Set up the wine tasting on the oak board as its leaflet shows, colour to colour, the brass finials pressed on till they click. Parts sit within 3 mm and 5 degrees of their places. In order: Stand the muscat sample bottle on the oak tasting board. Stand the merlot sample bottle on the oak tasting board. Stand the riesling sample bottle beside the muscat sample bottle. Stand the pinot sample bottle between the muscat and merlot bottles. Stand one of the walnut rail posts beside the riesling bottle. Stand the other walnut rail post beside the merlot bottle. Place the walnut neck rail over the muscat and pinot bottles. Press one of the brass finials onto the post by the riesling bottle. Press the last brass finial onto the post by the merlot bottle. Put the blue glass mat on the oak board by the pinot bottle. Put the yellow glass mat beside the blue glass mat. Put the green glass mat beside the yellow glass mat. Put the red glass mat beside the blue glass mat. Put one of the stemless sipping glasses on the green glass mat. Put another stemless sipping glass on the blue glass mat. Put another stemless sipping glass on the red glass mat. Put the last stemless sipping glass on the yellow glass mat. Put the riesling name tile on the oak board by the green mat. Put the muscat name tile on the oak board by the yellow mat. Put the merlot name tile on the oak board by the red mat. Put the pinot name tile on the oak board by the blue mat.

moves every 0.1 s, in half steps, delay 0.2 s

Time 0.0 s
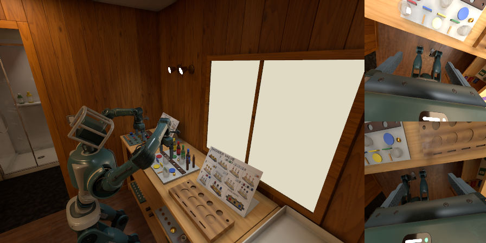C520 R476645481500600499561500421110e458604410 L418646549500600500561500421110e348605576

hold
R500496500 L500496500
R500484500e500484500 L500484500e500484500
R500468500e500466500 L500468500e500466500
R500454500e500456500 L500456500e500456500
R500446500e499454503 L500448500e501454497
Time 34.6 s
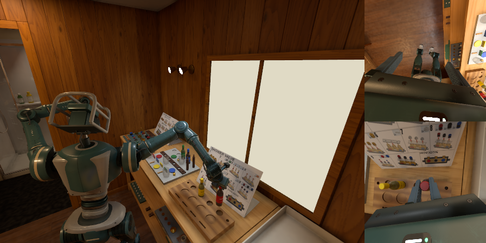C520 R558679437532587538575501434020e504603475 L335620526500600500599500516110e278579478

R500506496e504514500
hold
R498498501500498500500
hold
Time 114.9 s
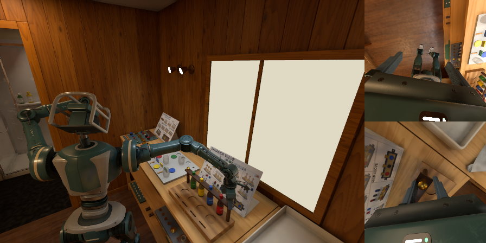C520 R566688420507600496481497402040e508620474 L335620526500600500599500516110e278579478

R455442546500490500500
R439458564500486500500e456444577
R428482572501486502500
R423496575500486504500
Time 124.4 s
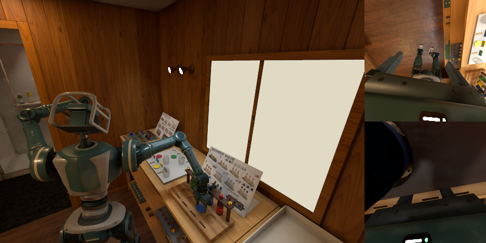C520 R529716440499600499556499417056e496625499 L335620526500600500599500516110e278579478

hold
R500500500502500499516
hold
R500500500500500500500
hold
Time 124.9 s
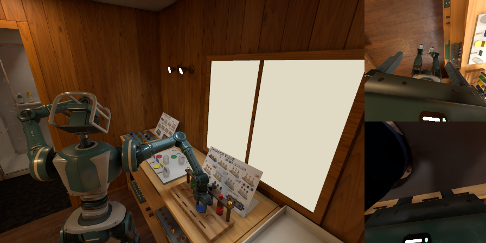C520 R529716440500600499556500417064e496625499 L335620526500600500599500516110e278579478

R497492504
R495476507
R481462524
R463454548
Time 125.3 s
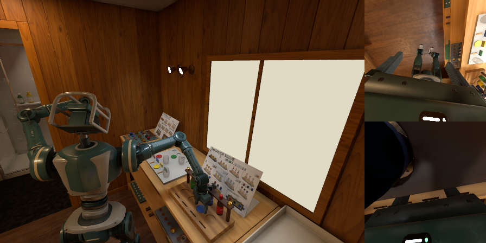C520 R529714441500600499556499417072e495625500 L335620526500600500599500516110e278579478

R449454569
R441462579
R439468580500502500500
R438472582
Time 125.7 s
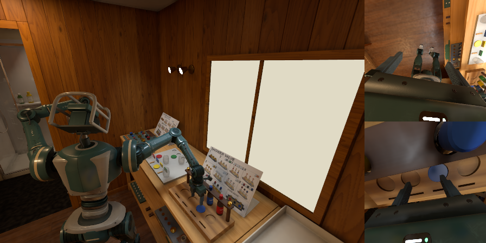C520 R521705452500600499556499417072e481619514 L335620526500600500599500516110e278579478

R438476582
R437480583
R437484583
R437488583
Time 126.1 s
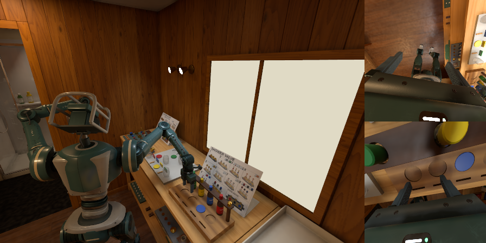C520 R507699471501600499555499416072e459613525 L335620526500600500599500516110e278579478

R435490584501502502500
R435494584
R438496585
R436498586e399484487
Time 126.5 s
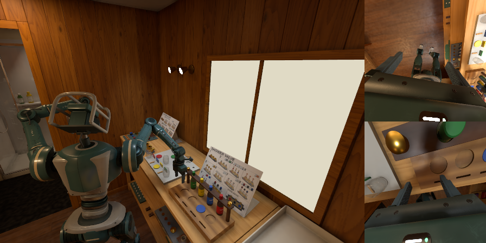C520 R494696489501600499554499416072e434609528 L335620526500600500599500516110e278579478

R436500586e405486482
R437500583
R435500584
R435500584501502502500e427494472
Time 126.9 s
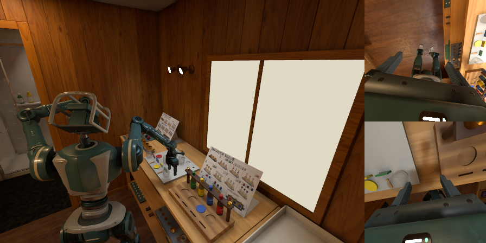C520 R480696508501600499554499416072e412607525 L335620526500600500599500516110e278578478

R437500583e449474471
R438498585e468462472
R438498585500502500500e479462475
R438498585e480478481
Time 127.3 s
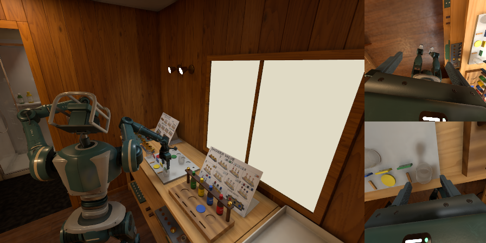C520 R466696527501600499553499415072e400602519 L335620526500600500599500516110e278579478

R438502585e474502487
R438506582e483508494
R447514566e497504499
R467518544e502506503
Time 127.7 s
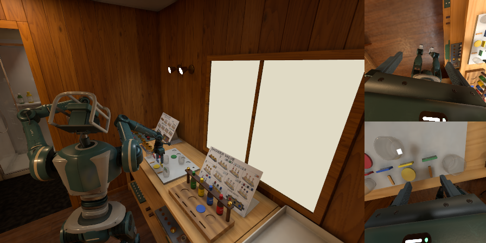C520 R453697546501600499553499415072e396601516 L335620526500600500599500516110e278578478

R485516522
R493508508
hold
R500500500
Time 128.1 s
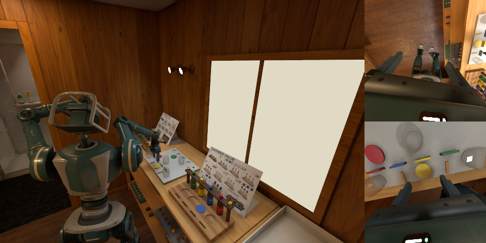C520 R447700554501600499553499415072e396603516 L335620526500600500599500516110e278579478

hold
R501506502
R499518507
R498536508499500498500
R498556505
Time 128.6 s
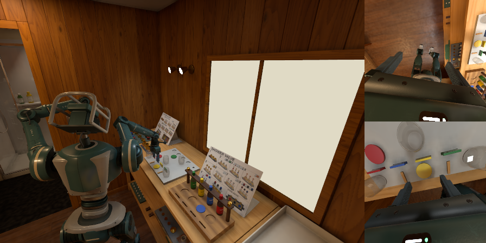C520 R446701555501600500553499415072e396604517 L335620526500600500599500516110e278579478

R499566503
R500566500e517534518
R500556500
R500538500
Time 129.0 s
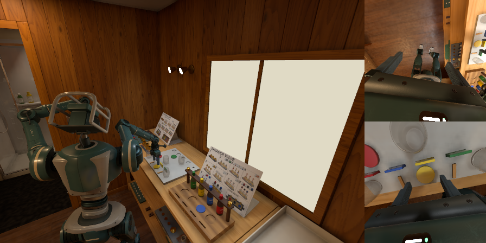C520 R446713556502600499553498415072e398612521 L335620526500600500599500516110e278579478

R500520500
R500506500
hold
hold
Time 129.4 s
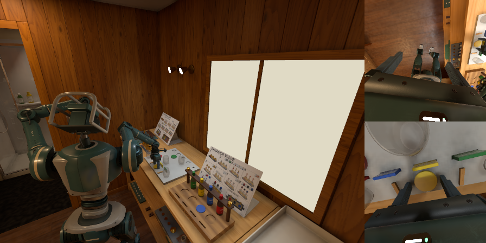C520 R446720556502600499553499415072e400615522 L335620526500600500599500516110e278579478

R500500500500502500460
R500500500500502500460
R500500500500500500460
R500500500500500500460
R500500500500500500490
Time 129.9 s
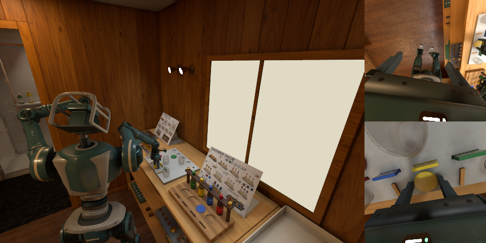C520 R446720556502600499552499415057e400615522 L335620526500600500599500516110e278579478

R500500500500500500490
R500492500500500500490
R500476500
R500462500
R499458498
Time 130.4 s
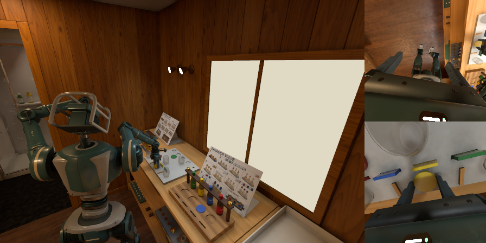C520 R446718556502600499552499415056e399614521 L335620526500600500599500516110e278579478

R500468500
R500484500
hold
hold
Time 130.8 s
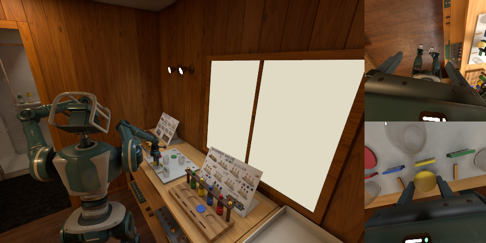C520 R446711556502600499552499415056e397610520 L335620526500600500599500516110e278579478

hold
R501486493
R501474481e497472490
R501472449
R504478417e495448478
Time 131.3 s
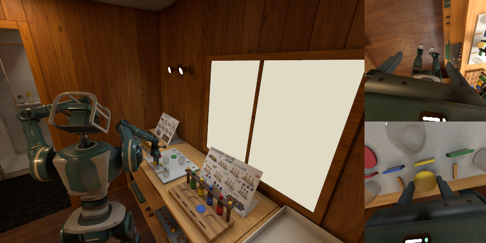C520 R446709554502600499552499415056e397607518 L335620526500600500599500516110e278579478

R506488400500498500500e507442480
R507496398e509452483
R514502398e514470492
R524502400
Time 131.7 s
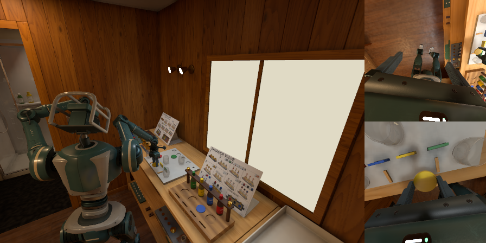C520 R447706536501600500553499415056e397597514 L335620526500600500599500516110e278579478

R537502402
R547502408500498500500
R557504413
R565504420e561532539
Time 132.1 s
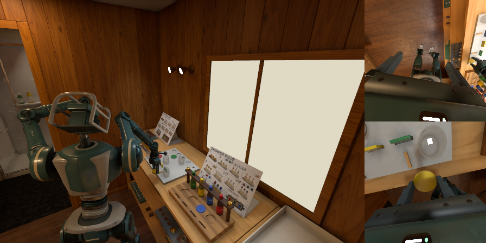C520 R453706515501600499553499415056e404594516 L335620526500600500599499516110e278579478

R573504425e573542542
R578502431499498498500
R583502435
R586502436500498500500
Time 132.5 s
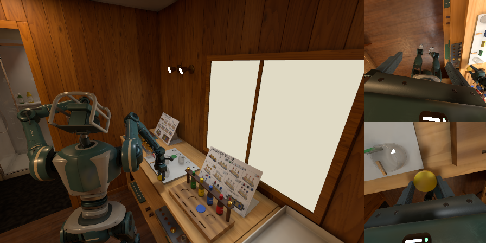C520 R467707497501600499554499416056e420601525 L335620526501600500599499516110e278579478

R586502436
R584502437
R582502438499498498500
R584502437
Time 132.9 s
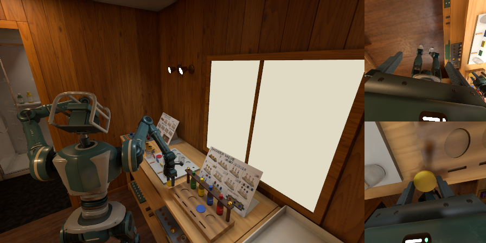C520 R485707483500600499554499416056e445610528 L335620526500600500599499516110e278579478

R584502437
R584504437
R582508438
R575512442
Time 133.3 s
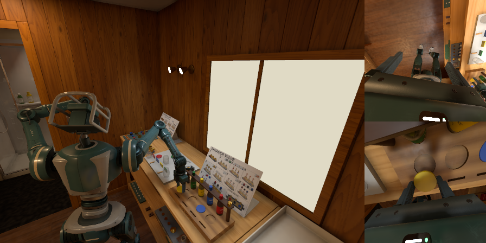C520 R503707469500600499555499417056e467617522 L335620526501600500599499516110e278579478

R555516458498498501500
R531518478
R512514493499500498500
R503504498
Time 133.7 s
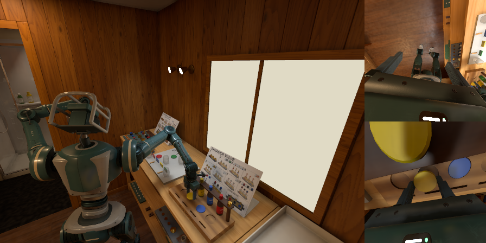C520 R517710458499600499556499417056e480623515 L335620526500600500599500516110e278579478

hold
hold
R498506501
R497514502
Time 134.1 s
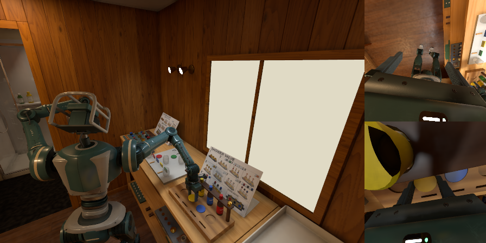C520 R518711457500600498556498417056e480623515 L335620526500600500599500516110e278579478

R498516501
R500514500
R500510500
R501508502e506496494
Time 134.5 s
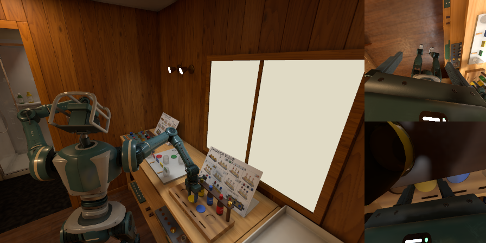C520 R518714458500600498556498417056e481624514 L335620526500600500599500516110e278579478

hold
R500502500
hold
hold
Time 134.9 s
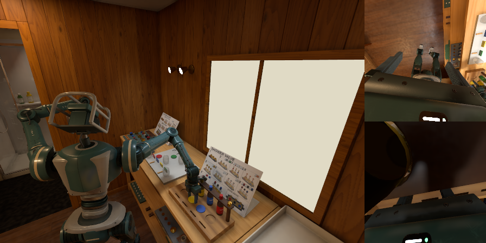C520 R518716458500600498556498417056e482623514 L335620526500600500599500516110e278579478

R500500500500500500516
hold
hold
hold
R497498499
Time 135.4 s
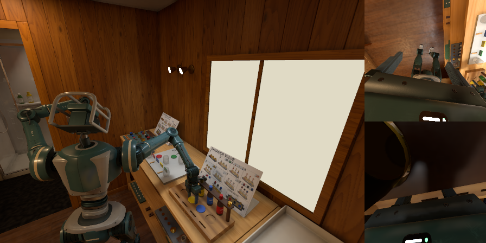C520 R518716458500600498556498417071e482623514 L335620526500600500599500516110e278579478

R493494495
R485486490
R472476483
R464468477
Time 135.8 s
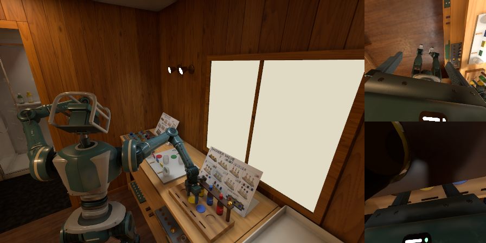C520 R517715457500600498556498417072e481623514 L335620526500600500599500516110e278579478

R469472478
R479482487
R490492494
R497498499500500500500
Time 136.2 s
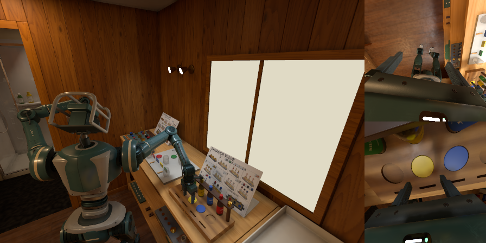C520 R510709453501600498556498417072e480621515 L335620526500600500599500516110e278579478

hold
hold
B504502500
B514507499
B524512498
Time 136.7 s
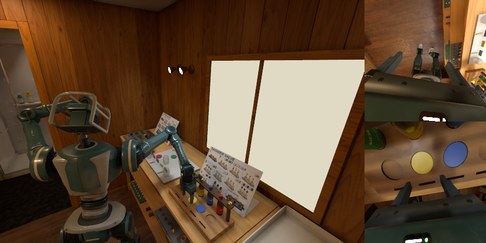C520 R509708452501600498556498417072e479621515 L335620526500600500599500516110e278579478

B527514498
R498498501 B520510499
hold
hold
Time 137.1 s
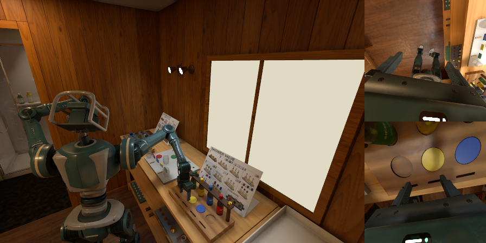C520 R503708461501600498555498417072e473621524 L329620536501600500599499515110e272579488

hold
hold
hold
hold
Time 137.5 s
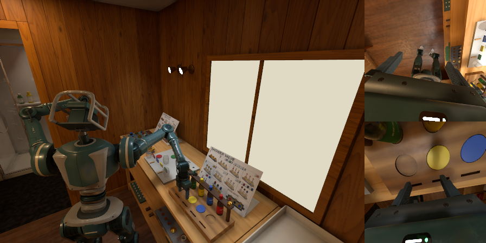C520 R503708461500600498555498417072e474621524 L329620535500600500599500515110e272579488

hold
hold
hold
hold
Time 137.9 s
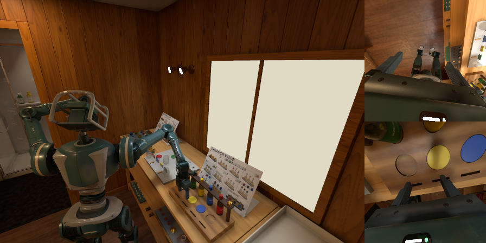C520 R503708461500600498555498417072e474621524 L329620535500600500599500515110e272579488

R493494516
R483488535
R470478560
R458472581
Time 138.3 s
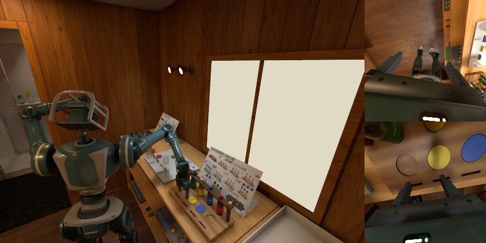C520 R502707463500600498555498417072e470619526 L329620535500600500599500515110e272579488

R456470593
R458472597501502502500
R462476601
R467478601
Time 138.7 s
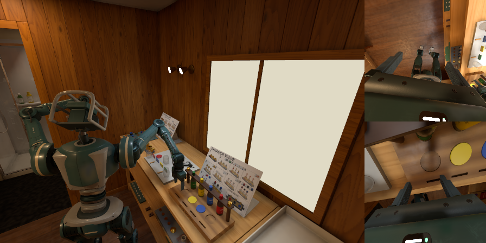C520 R494702481501600498555498417072e447612535 L329620536500600500599500515110e272579488

R472482605
R477486607
R481492606
R487496608
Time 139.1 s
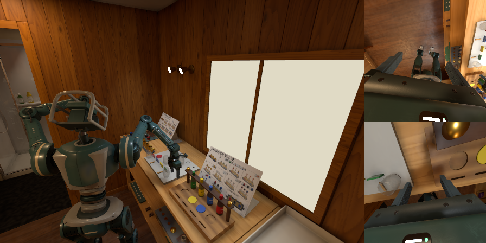C520 R487697504501600498555498416072e426607537 L329620535500600500599500515110e272579488

R491498608
R491498608500502500500
R491500608e484510500
R494500609
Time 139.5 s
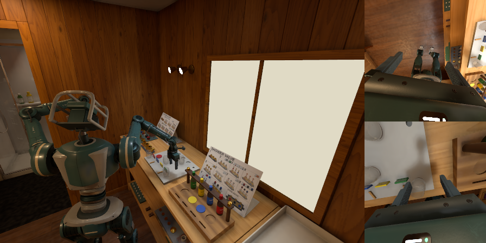C520 R485696527501600498554498416072e415610537 L329620535500600500599500515110e272579488

R494500609
R494498609503502501500
R494498609
R494500609e524520507
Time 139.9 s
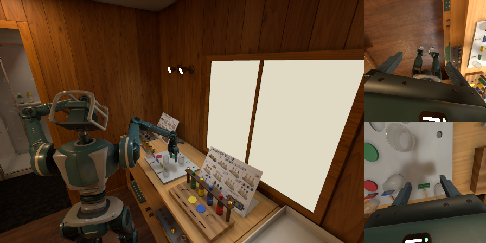C520 R484696552501600498554498416072e415613538 L329620535500600500599500515110e272579488

R496500608
R496500608
R496504608
R497508602
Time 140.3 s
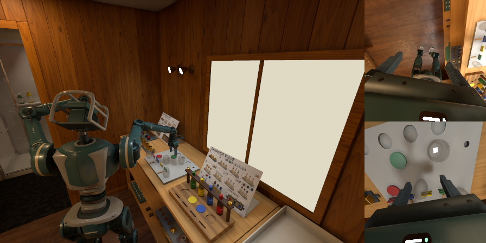C520 R483696575501600499553499415072e421620539 L329620535500600500599500515110e272579488

R497516573
R500520541
R501514518
hold
